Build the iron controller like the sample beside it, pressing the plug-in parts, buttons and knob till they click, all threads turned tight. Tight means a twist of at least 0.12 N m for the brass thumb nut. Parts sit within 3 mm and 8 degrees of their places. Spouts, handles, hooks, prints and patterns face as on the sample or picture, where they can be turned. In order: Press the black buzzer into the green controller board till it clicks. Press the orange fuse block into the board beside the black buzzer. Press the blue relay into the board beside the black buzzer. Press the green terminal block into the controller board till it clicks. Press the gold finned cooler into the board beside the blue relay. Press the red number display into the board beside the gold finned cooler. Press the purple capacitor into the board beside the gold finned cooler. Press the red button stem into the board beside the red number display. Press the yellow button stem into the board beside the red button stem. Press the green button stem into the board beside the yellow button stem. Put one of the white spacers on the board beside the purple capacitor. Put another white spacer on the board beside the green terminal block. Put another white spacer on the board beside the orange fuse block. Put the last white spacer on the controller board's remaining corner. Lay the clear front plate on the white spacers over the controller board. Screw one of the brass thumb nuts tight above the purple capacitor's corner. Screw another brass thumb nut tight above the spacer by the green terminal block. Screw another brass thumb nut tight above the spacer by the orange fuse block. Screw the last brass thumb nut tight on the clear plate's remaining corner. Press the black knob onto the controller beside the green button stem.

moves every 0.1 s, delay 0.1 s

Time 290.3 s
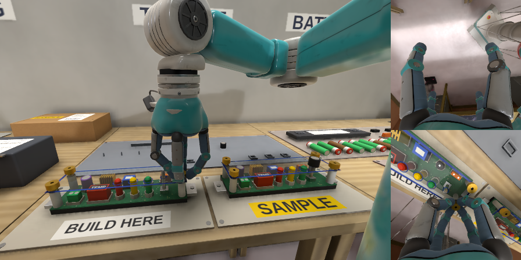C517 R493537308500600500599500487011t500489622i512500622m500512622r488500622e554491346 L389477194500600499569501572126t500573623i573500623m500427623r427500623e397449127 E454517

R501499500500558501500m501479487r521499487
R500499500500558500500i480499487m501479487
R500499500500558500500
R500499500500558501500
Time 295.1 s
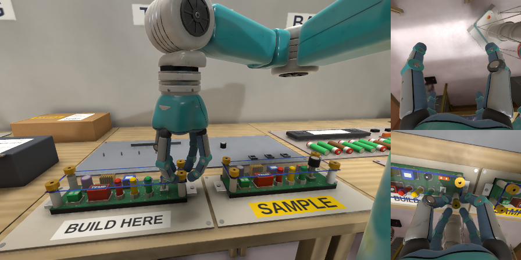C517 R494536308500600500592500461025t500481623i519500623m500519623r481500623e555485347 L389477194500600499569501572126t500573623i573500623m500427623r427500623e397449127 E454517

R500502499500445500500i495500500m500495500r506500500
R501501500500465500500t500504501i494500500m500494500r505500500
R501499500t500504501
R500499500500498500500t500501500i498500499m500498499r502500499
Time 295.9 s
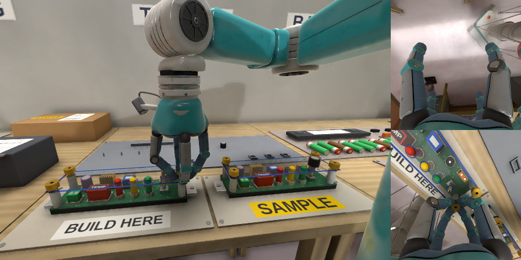C517 R494538308500600500597500523011t500487622i512500623m500512623r488500623e555484347 L389477194500600499569501572126t500573623i573500623m500427623r427500623e397449127 E454517

R500498500500547500500t500508495i484500491m500484491r516500490
R500498500500557500500t500509495r517500490
R500498500500559501500
R500498500500559501500t500510494i482500489m500482489r519500488
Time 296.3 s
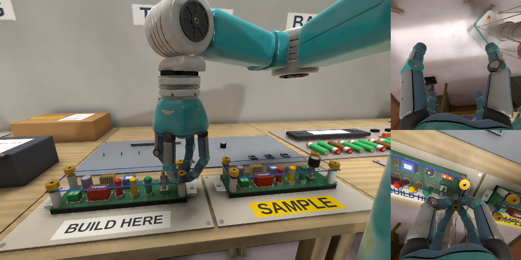C517 R494538308500600500590500456011t500488622i512500623m500512622r488500623e555485347 L389477194500600499569501572126t500573623i573500623m500427623r427500623e397449127 E454517

R500498500500559500500t500511493i480500487m500480487r521500486e498500500
R500498500500559500500t500513492i478500485m500478485r523500484
R500497500500560501500m500478486r523500485
R500497500500560501500i478500486
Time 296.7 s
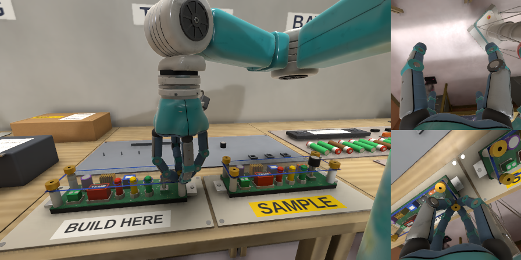C517 R494537308500600500522500402010t500488621i512500622m500511622r489500622e555486347 L389477194500600499569501572126t500573623i573500623m500427623r427500623e397449127 E454517

R500498500499559501500
R500498500499559500500
R501497500500559500500
R501497500500559500500t500510495i481500489m500482489r519500488
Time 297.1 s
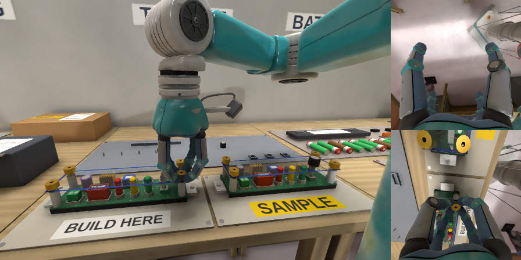C517 R494537308500600500438500422010t500488622i512500622m500511622r489500622e555488347 L389477194500600499569501572126t500573623i573500623m500427623r427500623e397449127 E454517

R501498500500560501500t500508496i483500491m500484491r517500490
R501498500500560501500t500510495i481500489m500481489r520500488
R501497500500559500500t500512493i478500486m500479487r522500486
R501498500499559500500t500513492i477500485m500478485r523500485
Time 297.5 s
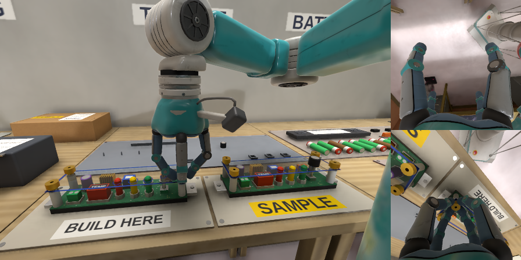C517 R494537308500600500400500500011t500488622i512500623m500512622r489500623e555490346 L389477194500600499569501572126t500573623i573500623m500427623r427500623e397449127 E454517

R501498499500559501500
R501497499500559501500t500510494i480500488m500481488r519500488
R501497499500559501500t500508496i484500491m500485491r516500491
R500498499499560500500
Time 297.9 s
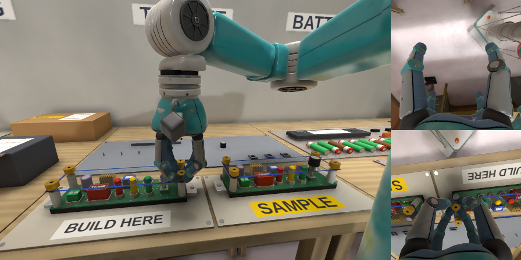C517 R494537308500600500437500577010t500488622i512500623m500511622r489500623e555493346 L389477194500600499569501572126t500573623i573500623m500427623r427500623e397449127 E454517

R500498499499560500500t500506497i487500493m500488494r513500493
R501497499500559501500t500502499i496500498m500496498r505500498e501496501
R500498499500555501500t500499500i501500500m500501500r499500500e501491502
R500498499500534500500t500498500i502500500m500502500r498500500
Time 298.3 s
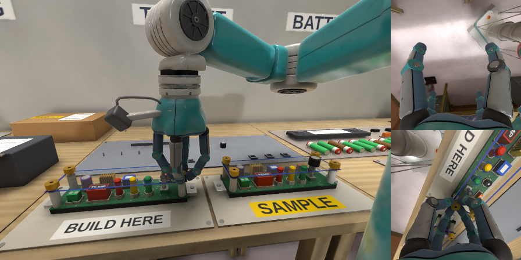C517 R494537308500600500520500598012t500487622i513500623m500512623r488500623e555494346 L389477194500600499569501572126t500573623i573500623m500427623r427500623e397449127 E454517

R500498500500508500500t500497499i503500499m500503499r497500499
R500497500500477500500t500497499i503500499m500503499r497500499
R501496500500453500500t500498500i503500500
R501496499501443500500i503500500m500503500r498500500
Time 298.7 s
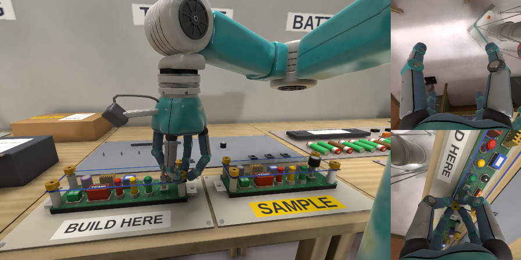C517 R493537308500600500515500599018t500484622i515500622m500515622r484500623e555492346 L389477194500600499569501572126t500573623i573500623m500427623r427500623e397449127 E454517

R501497499501441500500t500499501i503500501m500503501r497500501
R500498499500441499500t500498501
R500498500500441499500
R500499500500441499500
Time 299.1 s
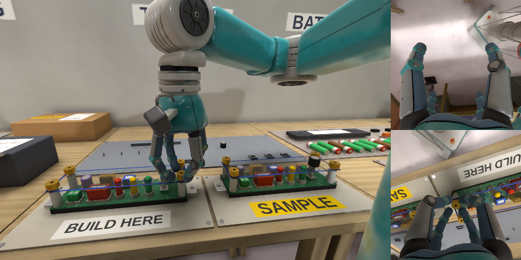C517 R493536308500600500433500574023t500482623i518500623m500518623r482500623e555490347 L389477194500600499569501572126t500573623i573500623m500427623r427500623e397449127 E454517

R501499500501441500500m500501500r499500500
R501499499501441500500
R501498499500441499500
R500498500500440499500
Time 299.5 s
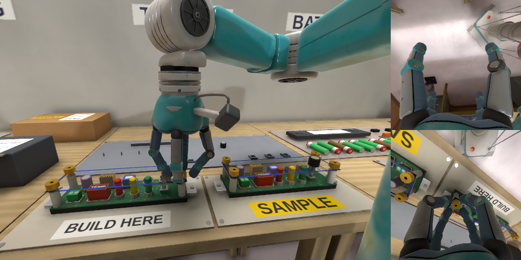C517 R494536308500600500400500494024t500481623i519500623m500519623r481500623e555488347 L389477194500600499569501572126t500573623i573500623m500427623r427500623e397449127 E454517

R500499500500440500500
R501499500501441500500
R501499499501441500500
R500499499500441499500
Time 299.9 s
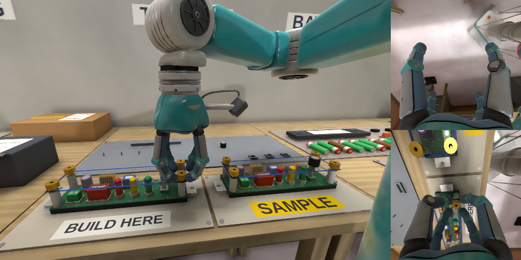C517 R494536308500600500442500419024t500481623i519500623m500519623r481500623e555486347 L389477194500600499569501572126t500573623i573500623m500427623r427500623e397449127 E454517

R500499499500441499500
R500499500501441500500
R501498500501441500500
R501498499500441500500
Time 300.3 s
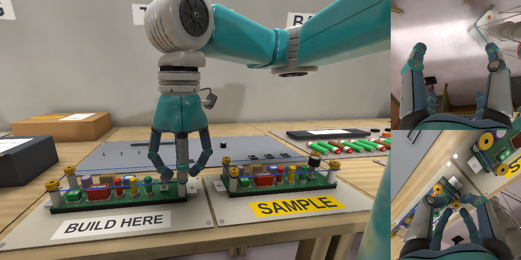C517 R494536308500600500527500404024t500481623i519500623m500519623r481500623e554485347 L389477194500600499569501572126t500573623i573500623m500427623r427500623e397449127 E454517

R500499499500440499500
R500500500501440499500
R500501500501441500500t500504500i496500500m500496500r505500500
R501501500500441500500i495500500m500495500
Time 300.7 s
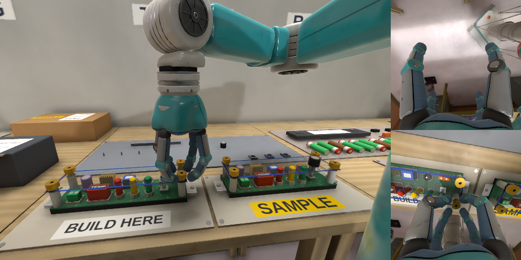C517 R494536308500600500592500461024t500481623i519500623m500519623r481500623e554483347 L389477194500600499569501572126t500573623i573500623m500427623r427500623e397449127 E454517

R501501500500445500500t500504500i495500500r506500500
R501501500500466500500t500504500i495500500m500495500r506500500
R500500499500488500500t500501500i497500499m500498499r503500499
Rt500506497i491500495m500491495r510500494
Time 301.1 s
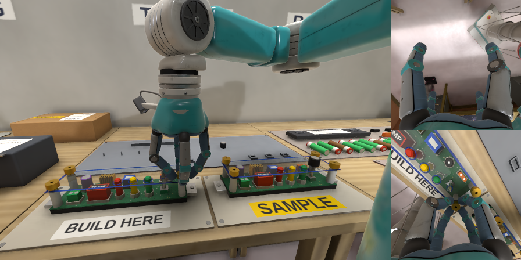C517 R494537308500600500597500523015t500486623i514500624m500514623r486500624e555483347 L389477194500600499569501572126t500573623i573500623m500427623r427500623e397449127 E454517

Rt500509494i485500491m500485491r516500490
R501499500500504500500t500512493i481500488m500481489r519500488
R500498500500524500500t500513492i479500486m500479487r521500486
R500498500500547500500t500513492i479500486r522500486
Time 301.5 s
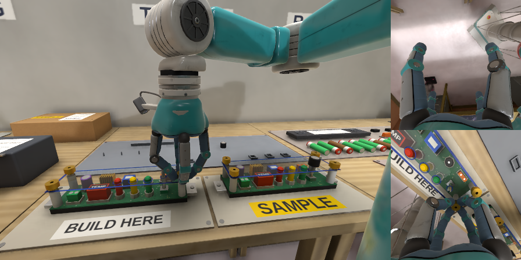C517 R494537308500600500599500517011t500488622i512500622m500512622r488500622e555483347 L389477194500600499569501572126t500573623i573500623m500427623r427500623e397449127 E454517

R500498500500557501500
R500498500500559501500e501501500
R501498500500560500500
R500498500500560500500
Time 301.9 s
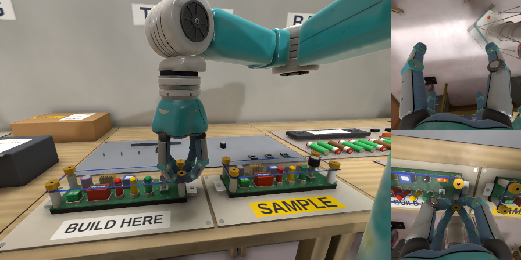C517 R494538308500600500578500437010t500488621i512500622m500512622r488500622e555484347 L389477194500600499569501572126t500573623i573500623m500427623r427500623e397449127 E454517

R500498500500559500500t500514492i478500486m500478486r523500485
R501498500500559501500t500513493i479500487m500479487r522500486
R500498500500559501500t500515491i476500484m500476484r524500483
R500498499500559500500t500517489i473500481m500474481r527500480
